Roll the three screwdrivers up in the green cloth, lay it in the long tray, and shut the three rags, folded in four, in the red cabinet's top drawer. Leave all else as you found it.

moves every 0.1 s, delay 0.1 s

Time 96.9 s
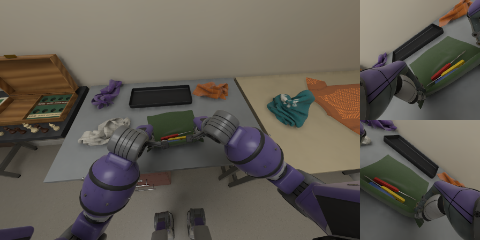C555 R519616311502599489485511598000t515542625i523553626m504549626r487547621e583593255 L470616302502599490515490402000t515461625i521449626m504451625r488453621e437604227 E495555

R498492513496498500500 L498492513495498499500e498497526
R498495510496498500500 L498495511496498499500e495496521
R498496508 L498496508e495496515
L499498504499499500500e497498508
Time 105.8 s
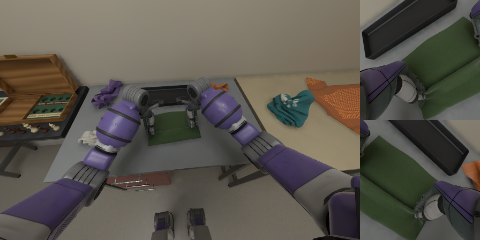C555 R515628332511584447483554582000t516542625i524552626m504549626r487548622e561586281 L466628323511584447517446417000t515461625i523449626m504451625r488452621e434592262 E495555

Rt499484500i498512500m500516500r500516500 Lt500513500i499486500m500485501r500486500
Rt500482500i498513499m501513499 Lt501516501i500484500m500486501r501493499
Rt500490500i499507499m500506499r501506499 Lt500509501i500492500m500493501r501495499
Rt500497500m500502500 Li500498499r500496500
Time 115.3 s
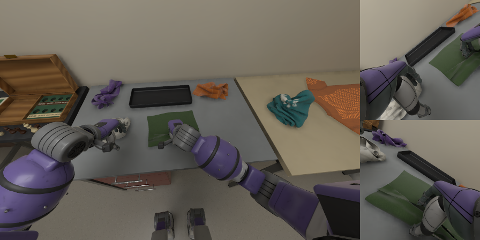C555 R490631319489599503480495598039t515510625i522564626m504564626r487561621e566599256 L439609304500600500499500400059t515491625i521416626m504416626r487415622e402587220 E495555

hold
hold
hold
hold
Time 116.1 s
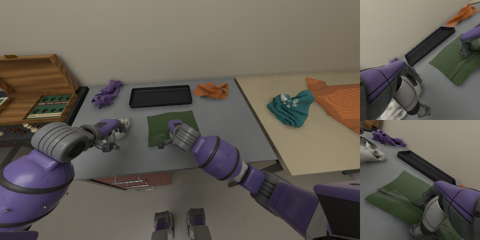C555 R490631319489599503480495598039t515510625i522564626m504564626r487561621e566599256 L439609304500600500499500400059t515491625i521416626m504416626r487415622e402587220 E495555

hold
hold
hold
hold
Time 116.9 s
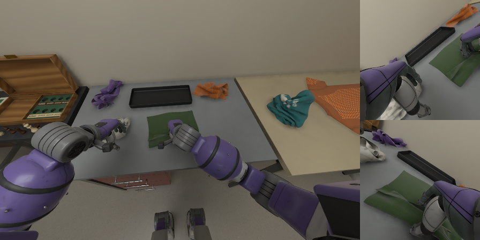C555 R490631319489599503480495598039t515510625i522564626m504564626r487561621e566599256 L439609304500600500499500400059t515491625i521416626m504416626r487415622e402587220 E495555

hold
hold
hold
hold
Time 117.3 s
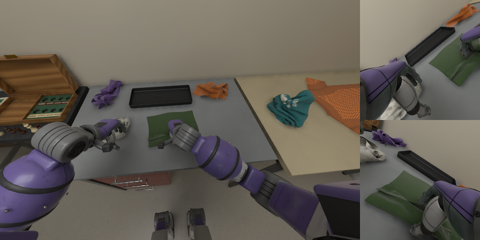C555 R490631319489599503480495598039t515510625i522564626m504563626r487561621e566599256 L439609304500600500499500400059t515491625i521416626m504416626r487415622e402587220 E495555

hold
hold
hold
hold
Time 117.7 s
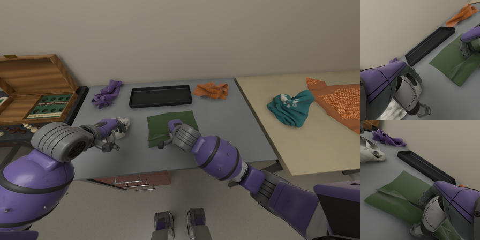C555 R490631319489599503480495598039t515510625i522564626m504563626r487561621e566599256 L439609304500600500499500400059t515491625i521416626m504416626r487415622e402587220 E495555

hold
hold
hold
hold
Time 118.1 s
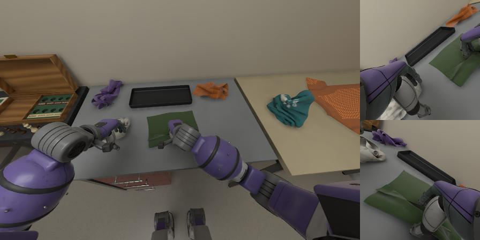C555 R490631319489599503480495598039t515510625i522564626m504563626r487561621e566599256 L439609304500600500499500400059t515491625i521416626m504416626r487415622e402587220 E495555

hold
hold
hold
hold
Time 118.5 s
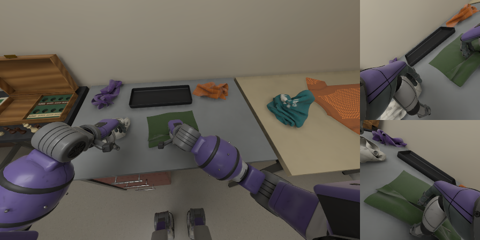C555 R490631319489599503480495598039t515510625i522564626m504563626r487561621e566599256 L439609304500600500499500400059t515491625i521416626m504416626r487415622e402587220 E495555

hold
hold
hold
hold
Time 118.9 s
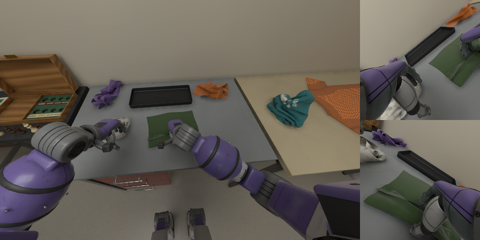C555 R490631319489599503480495598039t515510625i522564626m504563626r487561621e566599256 L439609304500600500499500400059t515491625i521416626m504416626r487415622e402587220 E495555

hold
hold
hold
hold
hold
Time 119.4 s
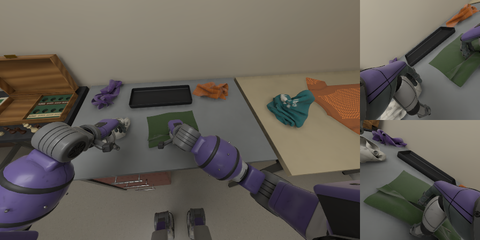C555 R490631319489599503480495598039t515510625i522564626m504563626r487561621e566599256 L439609304500600500499500400059t515491625i521416626m504416626r487415622e402587220 E495555

hold
hold
hold
hold
hold
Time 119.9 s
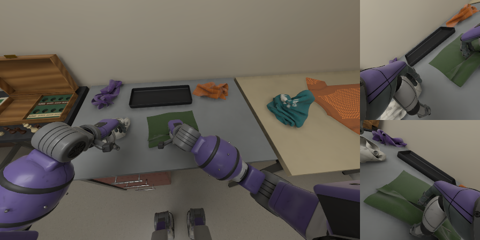C555 R490631319489599503480495598039t515510625i522564626m504563626r487561621e566599256 L439609304500600500499500400059t515491625i521416626m504416626r487415622e402587220 E495555

hold
hold
hold
hold
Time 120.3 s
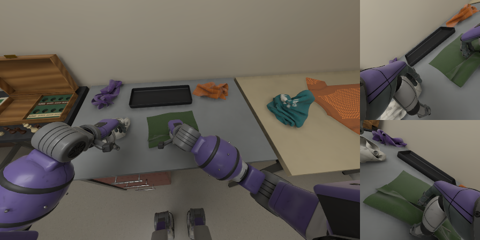C555 R490631319489599503480495598039t515510625i522564626m504563626r487561621e566599256 L439609304500600500499500400059t515491625i521416626m504416626r487415622e402587220 E495555

hold
hold
hold
hold
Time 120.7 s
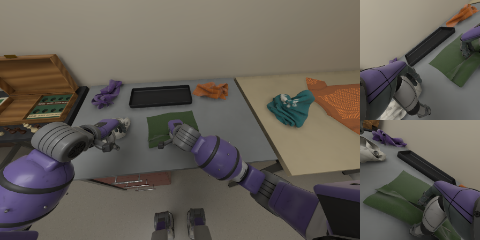C555 R490631319489599503480495598039t515510625i522564626m504563626r487561621e566599256 L439609304500600500499500400059t515491625i521416626m504416626r487415622e402587220 E495555

hold
hold
hold
hold
hold
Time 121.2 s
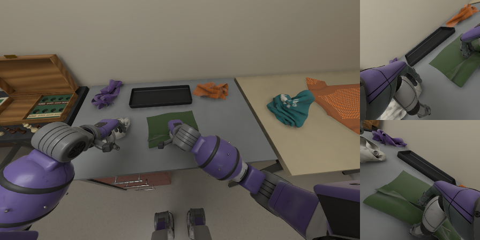C555 R490631319489599503480495598039t515510625i522564626m504563626r487561621e566599256 L439609304500600500499500400059t515491625i521416626m504416626r487415622e402587220 E495555

hold
hold
hold
hold
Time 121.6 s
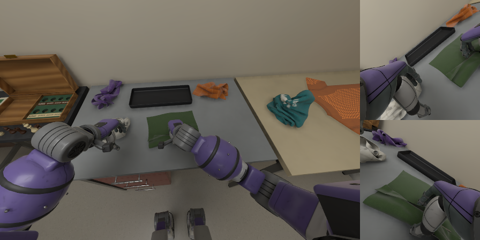C555 R490631319489599503480495598039t515510625i522564626m504563626r487561621e566599256 L439609304500600500499500400059t515491625i521416626m504416626r487415622e402587220 E495555

hold
hold
hold
hold
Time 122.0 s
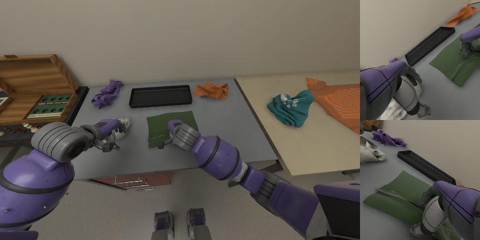C555 R490631319489599503480495598039t515510625i522564626m504563626r487561621e566599256 L439609304500600500499500400059t515491625i521416626m504416626r487415622e402587220 E495555

hold
hold
Rt501519498i499495498m500499498r500505501
Rt500509500i499508500m500510500r500509501
Rt500502500i500517500m500515500r500520501
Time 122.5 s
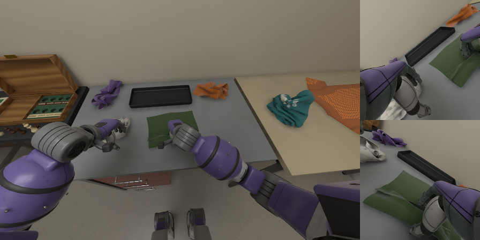C555 R490631319489599503480495598039t515510625i522564626m504564626r487562621e566599256 L439609304500600500499500400059t515491625i521416626m504416626r487415622e402587220 E495555

Rt500499500i500516500m501512500
Ri500511499m501511499
Ri500503499m500505499r500504499
hold
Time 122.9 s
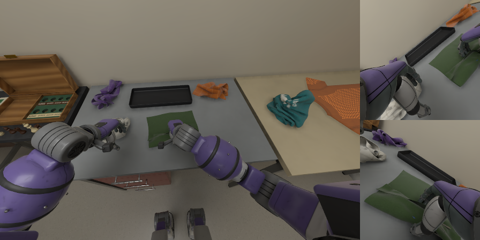C555 R490631318489599503480495598055t515512624i521582626m504580626r487581622e566599256 L439609304500600500499500400059t515491625i521416626m504416626r487415622e402587220 E495555

hold
hold
R501498499
R501493499
R500488500
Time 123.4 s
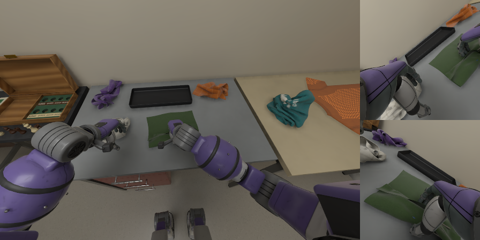C555 R491630318489599502480495598056t515511624i521582625m504582625r487583621e566599256 L439609304500600500499500400059t515491625i521416626m504416626r487415622e402587220 E495555

R499485501
R500484500e500497508
R500484500
R500487500
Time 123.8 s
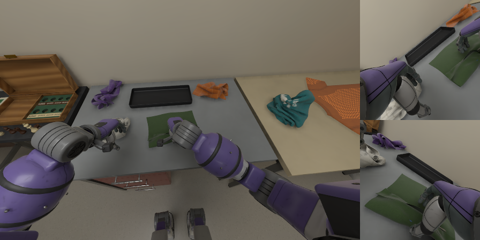C555 R491625318489599503480495598057t515511625i521582625m504582625r487583621e565598258 L439609304500600500499500400059t515491625i521416626m504416626r487415622e402587220 E495555

R500491500
R500495500
hold
hold
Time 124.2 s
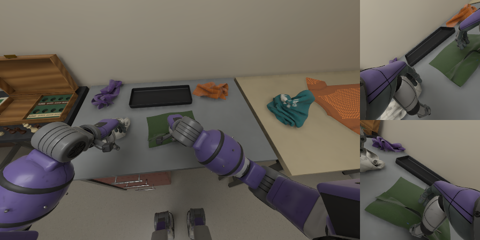C555 R491620318489599503480495598057t515511625i521582625m504582625r487583621e565598260 L439609304500600500499500400059t515491625i521416626m504416626r487415622e402587220 E495555

hold
R505498505t500506500i500494501m500495501r500494500 L502500505500499500500t500495500i500505500m500506500r500506500
R510496510500500499500t500512500i500489501m500489501r500489500 L504501510t500490500i500511500m500512500r500511500
R516495515499501498500t500504500i500498500m500499500r500495500 L506501516500498500500t500489500i500512500m500512500r500512500
